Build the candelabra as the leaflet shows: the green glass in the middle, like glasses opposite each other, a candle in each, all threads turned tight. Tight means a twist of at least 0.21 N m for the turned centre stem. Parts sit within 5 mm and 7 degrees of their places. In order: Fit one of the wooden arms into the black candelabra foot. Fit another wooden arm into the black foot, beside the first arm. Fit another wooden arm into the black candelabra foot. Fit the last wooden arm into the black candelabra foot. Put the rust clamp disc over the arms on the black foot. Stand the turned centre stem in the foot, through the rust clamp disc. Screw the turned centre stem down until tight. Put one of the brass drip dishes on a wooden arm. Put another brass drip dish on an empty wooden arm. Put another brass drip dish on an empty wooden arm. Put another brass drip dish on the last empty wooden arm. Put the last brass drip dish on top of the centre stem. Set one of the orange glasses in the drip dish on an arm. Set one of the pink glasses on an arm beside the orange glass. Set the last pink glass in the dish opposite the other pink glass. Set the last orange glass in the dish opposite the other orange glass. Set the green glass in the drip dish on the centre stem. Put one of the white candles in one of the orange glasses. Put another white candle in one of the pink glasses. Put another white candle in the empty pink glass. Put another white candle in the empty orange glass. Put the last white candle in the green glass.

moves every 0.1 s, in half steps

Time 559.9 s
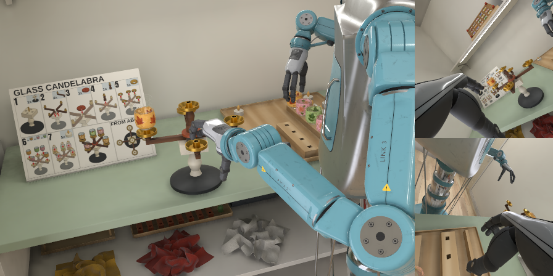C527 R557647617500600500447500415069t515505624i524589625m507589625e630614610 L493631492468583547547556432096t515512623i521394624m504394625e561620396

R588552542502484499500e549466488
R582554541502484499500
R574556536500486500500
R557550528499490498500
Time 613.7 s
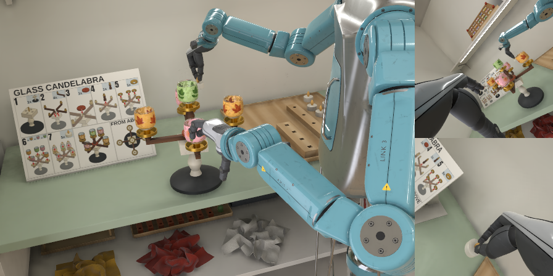C527 R478640652500600500441500581000t515537625i516555626m506544566e560611617 L493631492468583546547556432096t515512623i521394624m504394625e561620396

R451448422500510500500
R452452419500510500500
R453456418500510500500
R456458414499510498500
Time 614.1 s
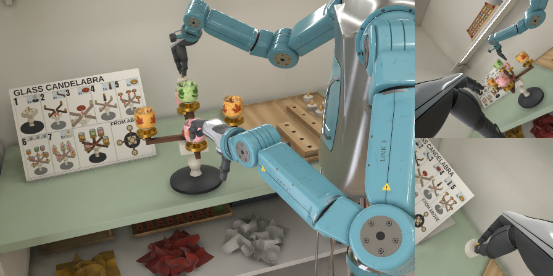C527 R466627632500600501449499586000t515537625i516555626m506544566e546608609 L493631492468583546547556432096t515512623i521394624m504394625e561620396

R457460413499510498500
R458462411500510500500
R462466408500510500500
R464470405500510500500
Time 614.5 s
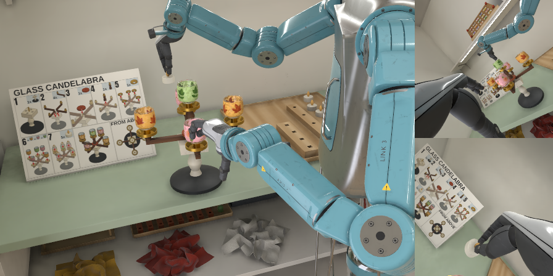C527 R457619613500600500455500589000t515537625i516555626m506544566e533603597 L493631492468583546547556432096t515512623i521394624m504394625e561620396

R466474404500510500500
R469478401500510500500
R472482399498510501500e465468437
R477490399498510501500
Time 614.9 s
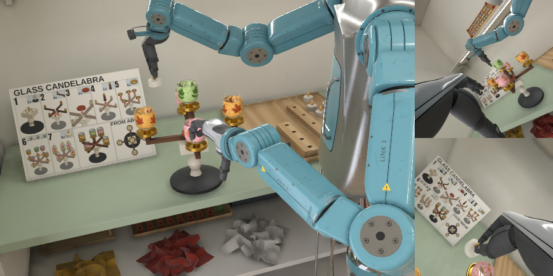C527 R450615594500600500462500592000t515537625i516555626m506544566e524596582 L493631492468583546547556432096t515512623i521394624m504394625e561620396

R480496400500510500500
R481504398500508500500e481468432
R485512405500508500500e485466446
R494520433500506500500e491476468
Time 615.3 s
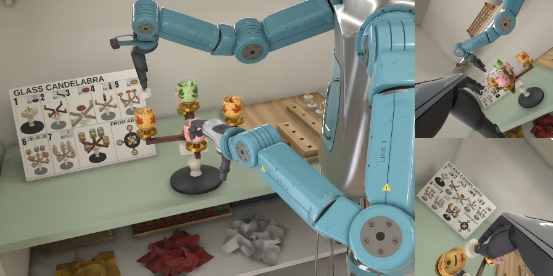C527 R446615569500600500469500595000t515537625i516555626m506544566e520589568 L493631492468583547547556432096t515512623i521394624m504394625e561620396

R497522462e498490485
R498514482e500498496
hold
hold
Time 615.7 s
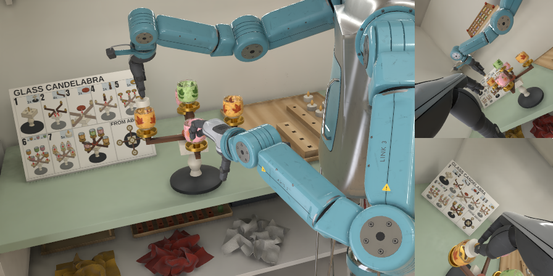C527 R445618564500600500470500595000t515537625i516555626m506544566e519587566 L493631492468583547547556432096t515512623i521394624m504394625e561620396

hold
hold
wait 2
R501514502
R501528502e503508512
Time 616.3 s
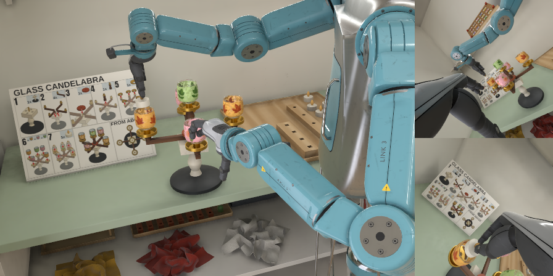C527 R445618564500600500470500595000t515537625i516555626m506544566e519588566 L493631492468583547547556432096t515512623i521394624m504394625e561620396

R501542502e504510514
R501548502e505512511
R501548502e506514506
R500540500e504510502
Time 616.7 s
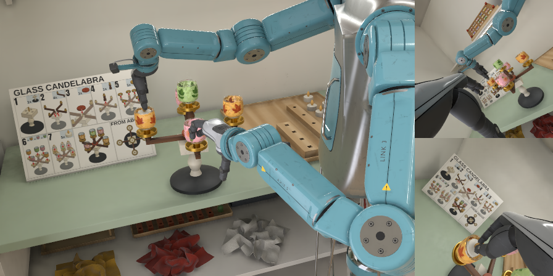C527 R446629565500600500470500595000t515537625i516555626m506544566e520591568 L493631492468583547547556432096t515512623i521394624m504394625e561619396

R499528498e502506503
R500516500e500502504
R500506500e499500503
hold
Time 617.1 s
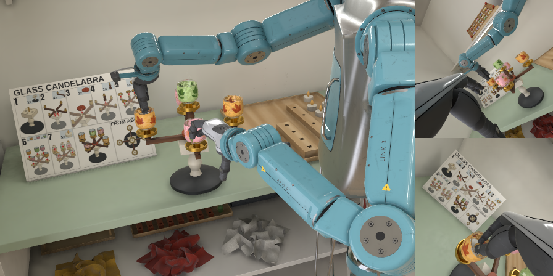C527 R446633564500600500470500595000t515537625i516555626m506544566e520591569 L493631492468583547547556432096t515512623i521394624m504394625e561620396

R500500500
hold
Rt501506498i501495498
R500498500t500502499i500498499
R500490500t500499500i500501500
R500474500t500499500i500501500
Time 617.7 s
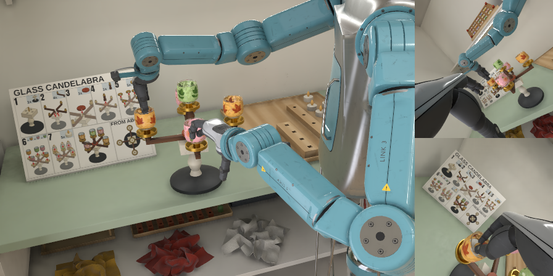C527 R446632564500600500470500595000t515536625i516556626m506544566e520591569 L493631492468583547547556432096t515512623i521394624m504394625e561620396

R500458500t500498500i500502500
R500438500t500497500i500502500
R502424503t500495500i499505500m500500502
R513428518500494500500t500494500i499507500m500499503
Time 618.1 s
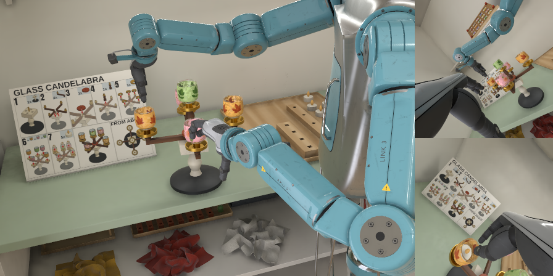C527 R446619565500600500470500595003t515533625i516559626m506544567e519586570 L493631492468583547547556432096t515512623i521394624m504394625e561620396

R525436532501488502500t500497499m500498504e502474579
R538454549500480500500m500499504e514460621
R557476568499474498500i500501500m500500502e536474640
R569492580499468498500m500500502e556502638
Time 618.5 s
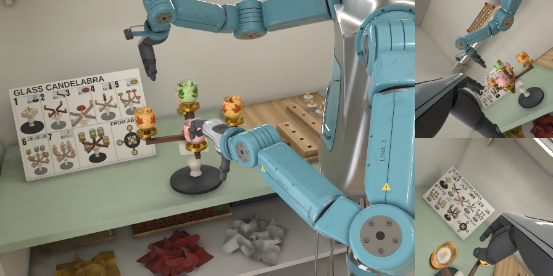C527 R452609573499600501459499591008t515530624i515564626m506542571e523581593 L493631492468583547547556432096t515512623i521394624m504394625e561619396

R572498585499464498500m500501502e571502632
R570498586499464498500e582494623
R572496585499466498500e592494610
R572496585501466497500m500501501e600494595
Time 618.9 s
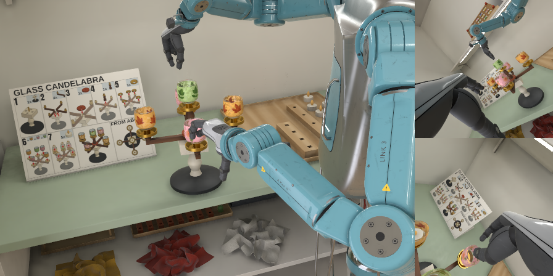C527 R469608593499600500435499576009t515530624i515564626m506543573e540581619 L493631492468583547547556432096t515512623i521394624m504394625e561620396

R569496584499466498500e608486586
R569496584499466498500
R568494582499466498500
R559494572499470498500
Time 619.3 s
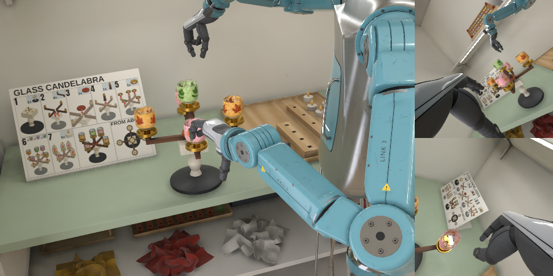C527 R484607611500600500417500556009t515530624i515564626m507544574e565577636 L493631492468583547547556432096t515512623i521394624m504394625e561620396

R543496553500478500500
R526498533500488500500
hold
hold
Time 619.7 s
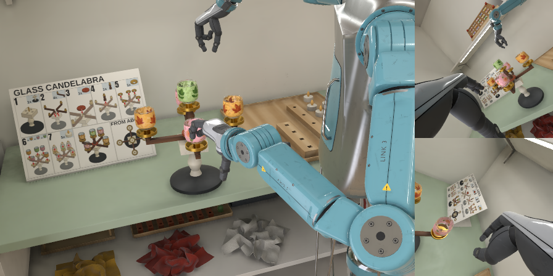C527 R491606619500600500412500547009t515530624i515564626m507544574e577573640 L493631492468583547547556432096t515512623i521394624m504394625e561620396

R500500500500500500500
hold
hold
hold
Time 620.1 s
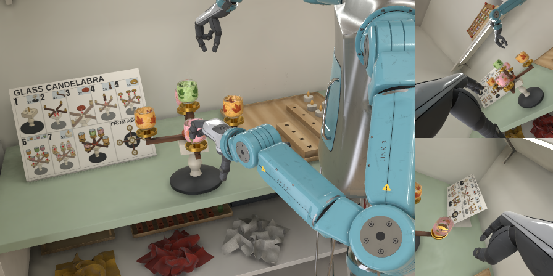C527 R491606619499600500412500547009t515530624i515564626m507544574e577573640 L493631492468583547547556432096t515512623i521394624m504394625e561620396

R496498498
R491494496501498502500e494510499
R487490494501496506500e493516497
R483488492501496509500e487516494
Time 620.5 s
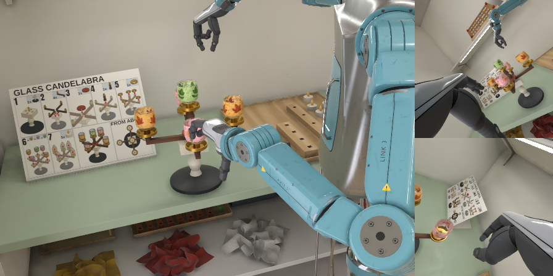C527 R489605618497600500411498546009t515530624i515564626m507544574e576574640 L493631492468583547547556432096t515512623i521394624m504394625e561620396

R476482489502496511500e484520493
R475478490501496513500e483526492
R473476491500498514500e482532490
R472476494499500517500e483538487
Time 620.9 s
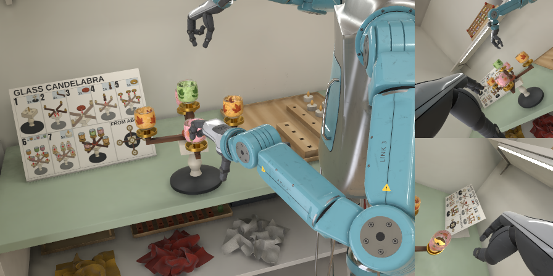C527 R484601616488599501410489543009t515530624i515564626m507544574e572580638 L493631492468583547547556432096t515512623i521394624m504394625e561620396

R474474500499502517500e483542485
R478476507497504518500e487548482
R485480517496508519500e492556479
R491486531493512519500e497562476
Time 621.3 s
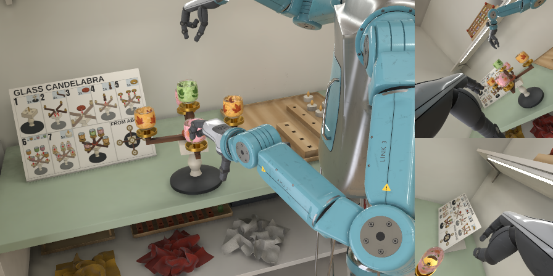C527 R478595617475597499414478546009t515530624i515564626m507544574e569590634 L493631492468583547547556432096t515512623i521394624m504394625e561620396

R501494547492518517500e502564473
R513506563491524513500e509566469
R526518576490528511500e516566466
R544532588488534507500e524568464
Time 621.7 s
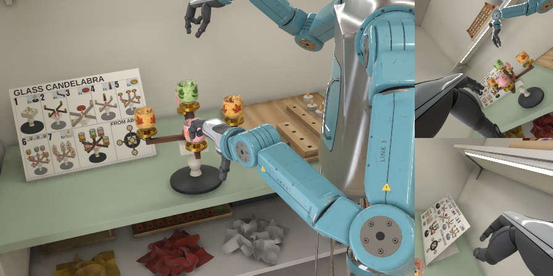C527 R480596630464593497426474561009t515530624i515564626m507544574e571604628 L493631492468583547547556432096t515512623i521394624m504394625e561620396

R562548598488538503500e532568461
R580562605488542500500e540564458
R602574606490546495500e548558456
R620582602489548490500e552552455
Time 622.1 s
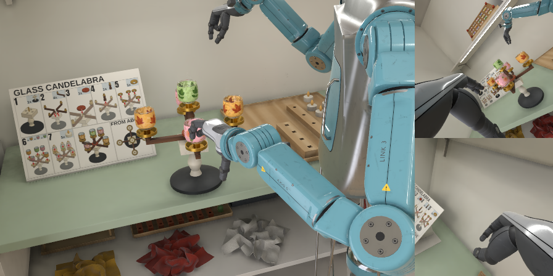C527 R498609653463593499448480583009t515530624i515564626m507544574e580619618 L493631492468583547547556432096t515512623i521394624m504394625e561620396

R638588595490548485500e555546456
R652590584491548482500e557542455
R663586568490546480500e558534457
R668578553492544479500e559528458
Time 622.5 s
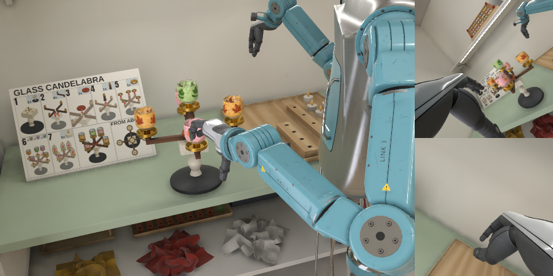C527 R531629671475597502479492597009t515530624i515564626m507544574e593628608 L493631492468583547547556432096t515512623i521394624m504394625e561620396

R665570541493542478500e555520460
R656560527493538478500e550514464
R644548516494534480500e545510467
R627536507496530482500e539508471
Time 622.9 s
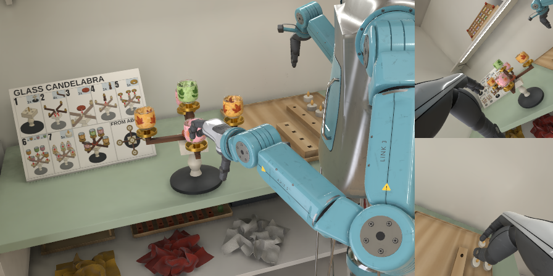C527 R566642677490599502507499600009t515530624i515564626m507544574e604632600 L493631492468583547547556432096t515512623i521394624m504394625e561620396

R606526500495524484500e531504478
R581516497497518488500e523502483
R553510498499512491500
R528506499500506496500
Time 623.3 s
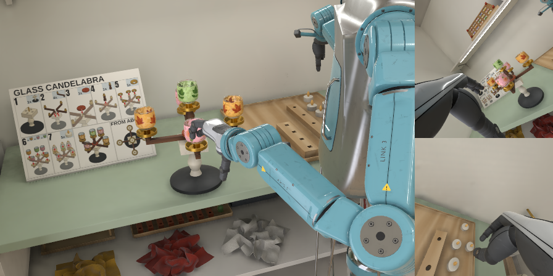C527 R585646677499600501521500598009t515530624i515564626m507544574e610632596 L493631492468583547547556432096t515512623i521394624m504394625e561620396

R509502499499502498500
R500500500
hold
hold
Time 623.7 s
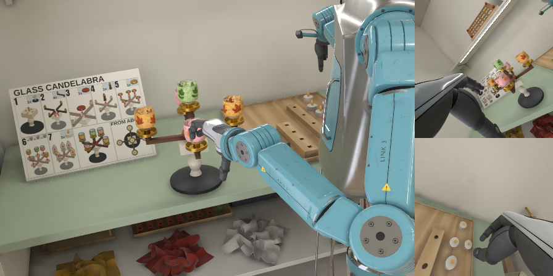C527 R586647677500600500522500598009t515530624i515564626m507544574e610632596 L493631492468583547547556432096t515512623i521394624m504394625e561620396

R499492498500494500500
R500488496500488500500
R500512493500480500500
R499542491500472500500
